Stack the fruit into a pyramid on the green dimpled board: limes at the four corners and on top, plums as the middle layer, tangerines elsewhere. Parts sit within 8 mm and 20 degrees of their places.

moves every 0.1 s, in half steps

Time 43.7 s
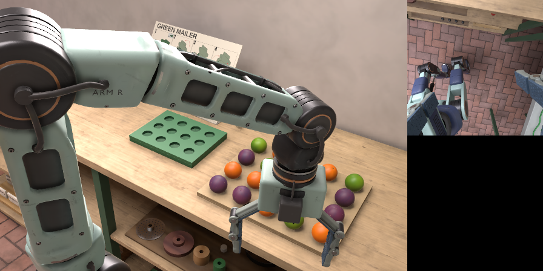C534 R533642370500600500598499481138e456541341

hold
B503502497
B511506489
B522512479
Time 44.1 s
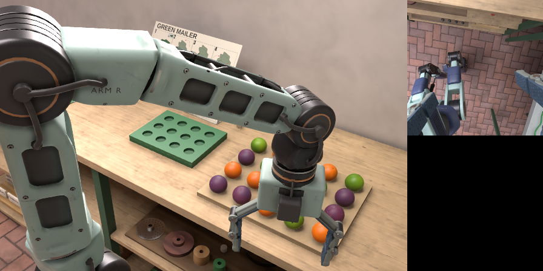C534 R533642371500600500598500478138e455541343

B533518469
B542523460
B549526453
B554528448
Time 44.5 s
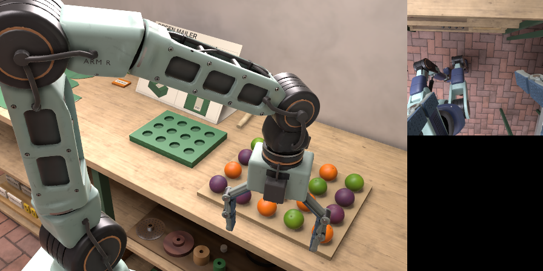C534 R530642382500600500594500466138e450541362

B556529446
B556529446
B553528448
B548526454
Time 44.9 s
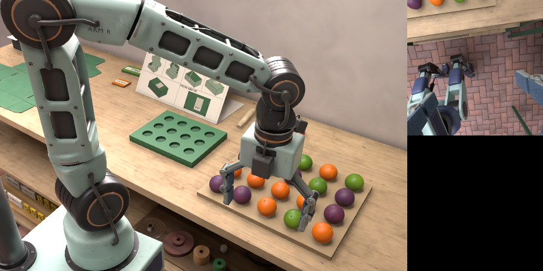C534 R529642396500600500587499451138e447541389

B542522460
B534518466
B524513476
B513508487
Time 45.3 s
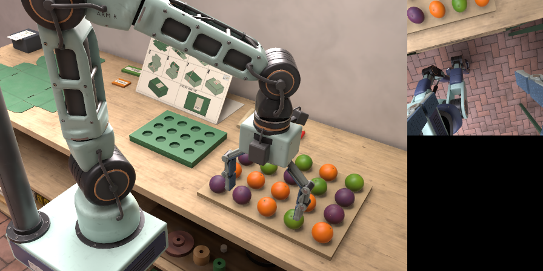C534 R529642404500600500583499444138e447541406

hold
hold
hold
hold
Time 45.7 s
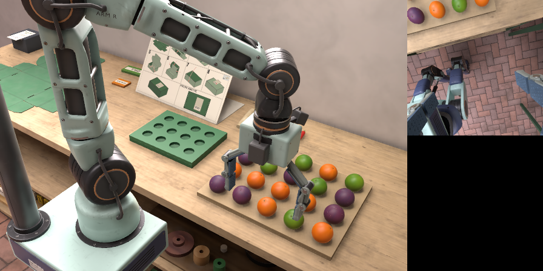C534 R529642403500600500583499444138e447541407

hold
hold
R509514514500502500460
R519532529500506500460
R531550546500514500460
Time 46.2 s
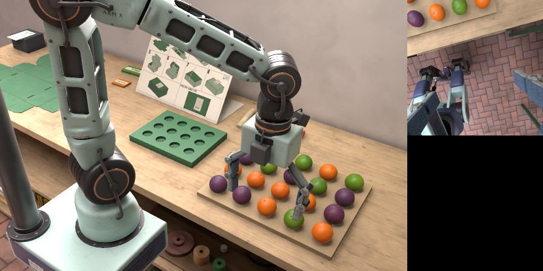C534 R531645406500600500581500442129e450541410

R541562558500522500460
R546566562500526500460
R547570567500528500465
R546572565501528499500
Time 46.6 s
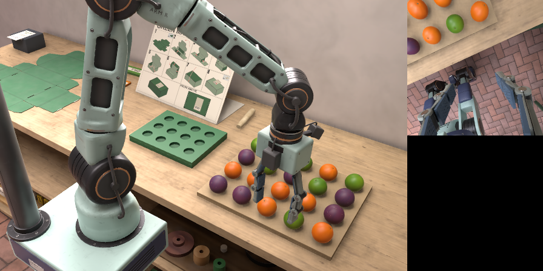C534 R541660420499600499569500428073e467543422

R546568565501526499500
R547568567501526499500
R549566568501526499500
R547564569501526499500
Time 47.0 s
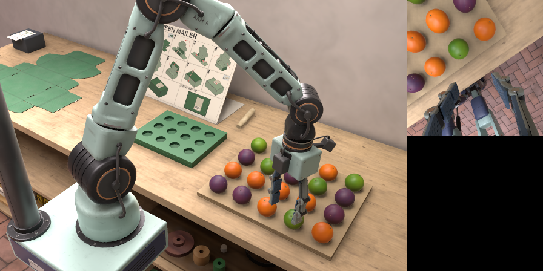C534 R551675434499600499553500415067e483550435

R544556567501524499500
R537542554501516499500
R528530540501508499500
R516514521
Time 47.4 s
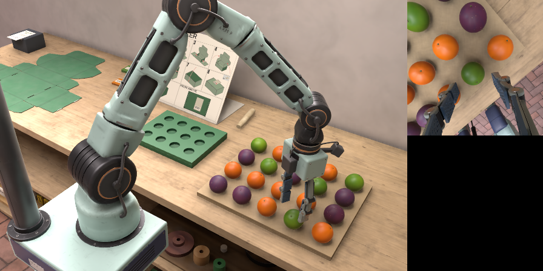C534 R559685446499600500542500409067e493558445

hold
hold
hold
R500500500
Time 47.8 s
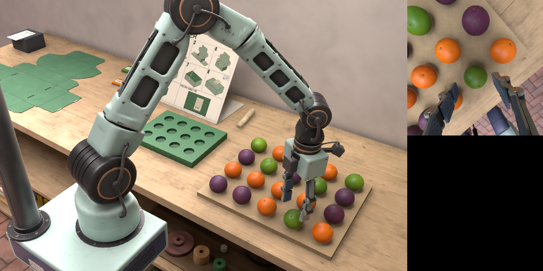C534 R560686447499600500542500409067e493559445

hold
R500508500
R501522499500502497500
R504534498
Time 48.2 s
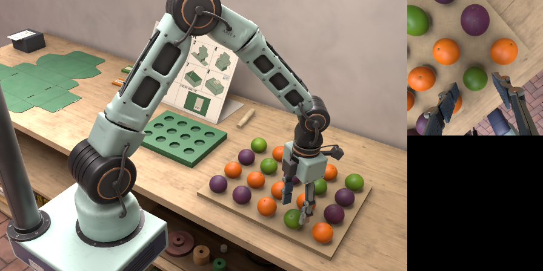C534 R560689447500600500541500409067e494559445

R503540500
R501538501
R500530500
R500518500500500500493
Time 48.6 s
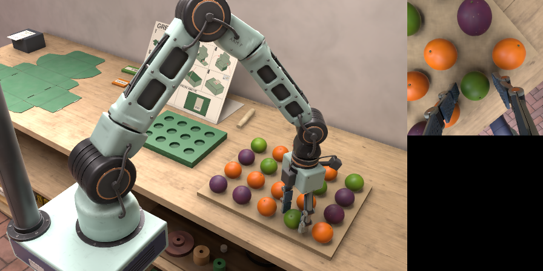C534 R560696447500600500541500409067e499563447

R500508500
hold
hold
R500500500500500500489
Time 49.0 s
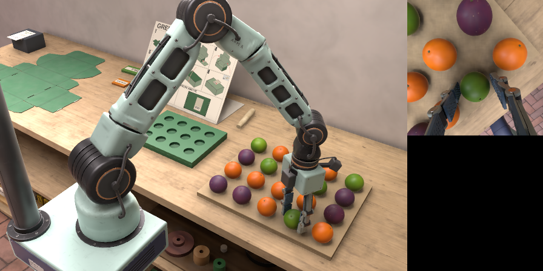C534 R560697447500600500541500409059e499564447

hold
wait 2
R500500500
R500500500500500500497
hold
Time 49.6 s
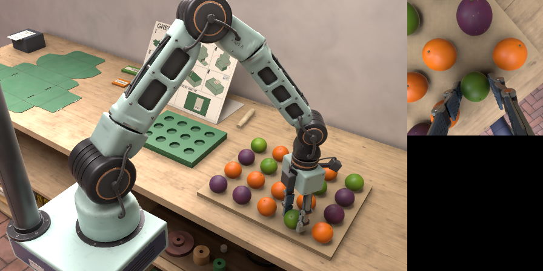C534 R560697447500600500541500409051e499564447

hold
R500478500
R499454501
R490434513500498500500
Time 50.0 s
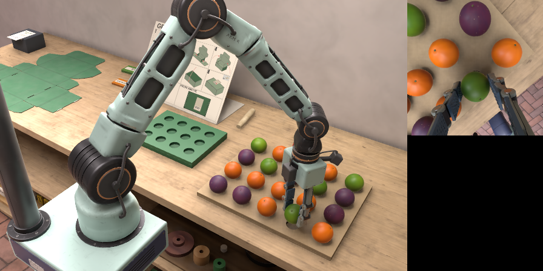C534 R560690447500600500541500409051e497561446

R480424527500496500500
R462436552500492500500
R448456569500488500500
R442476582500482500500
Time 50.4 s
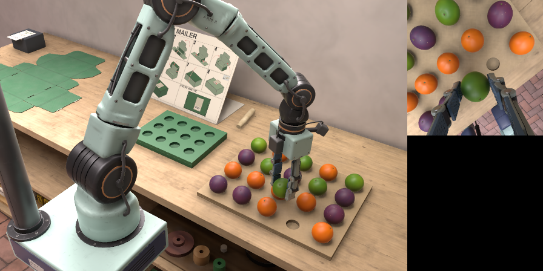C534 R551678460501600500548500412051e485554445

R439490585500478500500
R437498587499478501500
R440498584500478503500e468498525
R440500584501478501500e470500524
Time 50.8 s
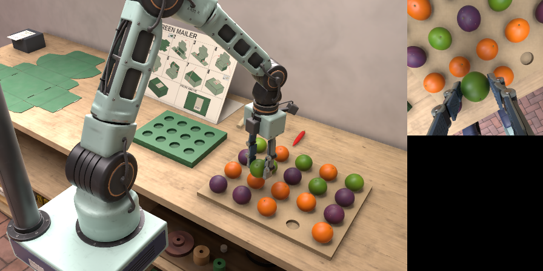C534 R537677479500600500562500422051e476552449

R437500587501478501500
R439500585500478500500
R440500584500478500500
R437500587501478501500
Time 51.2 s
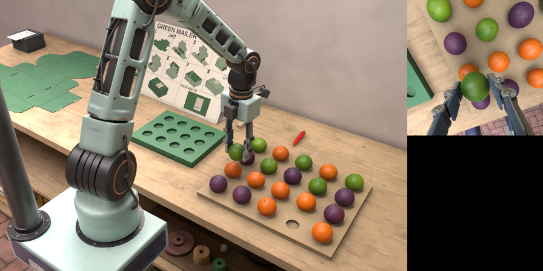C534 R524677498501600500575499433051e470553454

R439498585501478501500
R439498585501478501500
R439500585500478500500
R439500585500478500500
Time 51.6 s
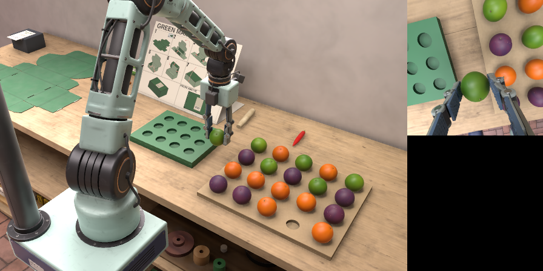C534 R510677517501600500585499447051e466555461

R439500582501480501500
R439498585503478500500
R439498585501478501500
R439500585501478501500
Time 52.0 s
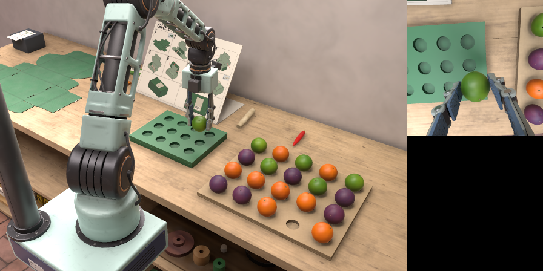C534 R496677536500600500592500462051e463560469

R440502584500478500500
R440500584501478499500
R439500585503478500500
R440502584501478501500
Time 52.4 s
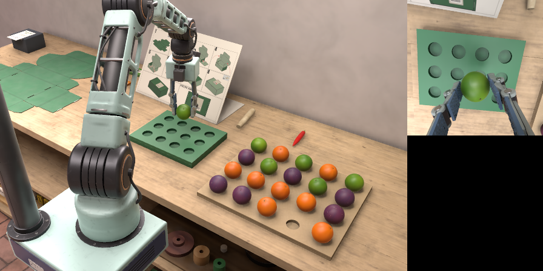C534 R483677555500600500598500478051e459568478

R439506585501480501500
R440510584501482501500e476556549
R446512575503486500500e477558547
R455512562503492500500
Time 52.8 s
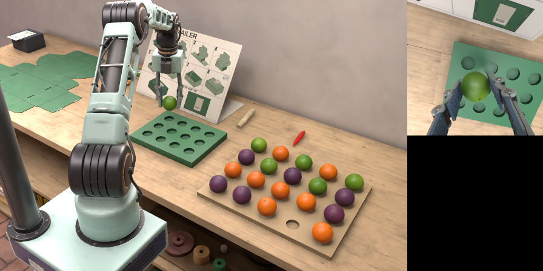C534 R470680572500600500600500490051e455580489

R469512545503496500500
R485506522501498501500
R496502507
hold
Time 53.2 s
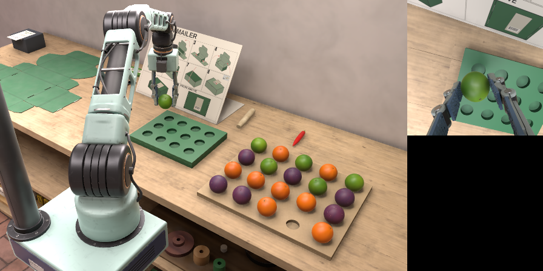C534 R467681577500600500600500492051e454587493

R500498500
hold
hold
R506506503
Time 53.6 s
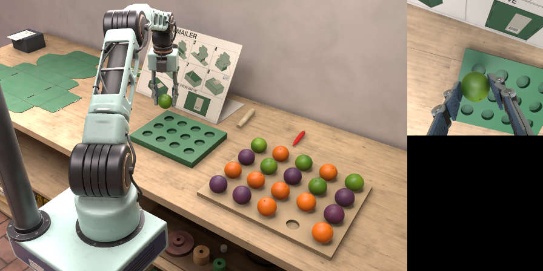C534 R467681577500600501600500492051e454586493

R509512505
R511524505499500499500
R510534504
R507542504
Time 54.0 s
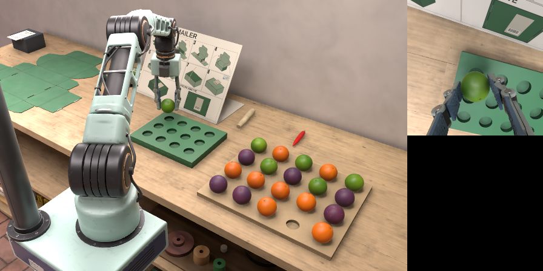C534 R469687578500600500600500492051e455590495

R504540504
R501532501
R500522500
R499514499
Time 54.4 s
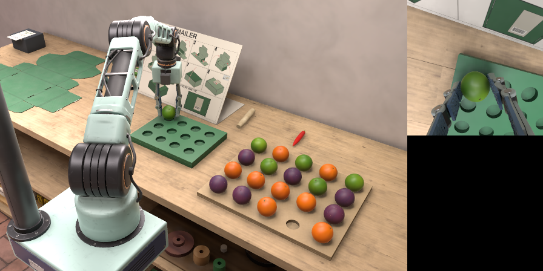C534 R470694578500600500600500492051e455594497

R500508500500500500511
hold
hold
hold
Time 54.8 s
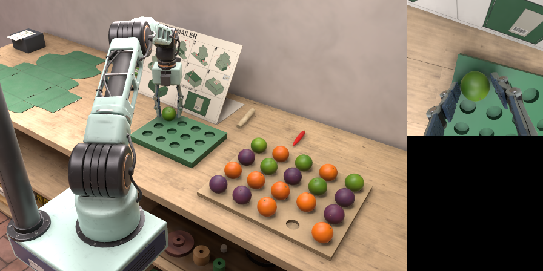C534 R470694578500600500600500492062e455594497

hold
hold
R500478500
R501452496
R511434483500502500500
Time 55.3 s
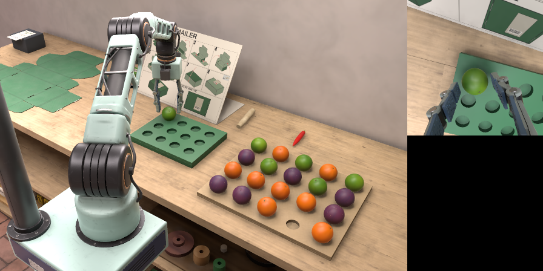C534 R470687577500600500600500492062e455592496

R522432463500504500500
R538446439500510500500
R550464418500516500505
R555484409500522500500
